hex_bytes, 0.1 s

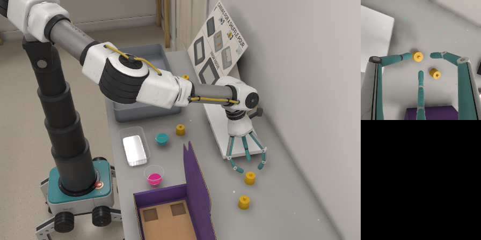R 231 963 834, 29 94 -17, -4 -16 -99, 55, tips 0 -33 199, 29 17 200, -29 17 200. Base. Camera 1044, 0 67 74, 100 0 0

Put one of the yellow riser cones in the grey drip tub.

7E07E88A9800800800B10800800800800800800800800800800800800
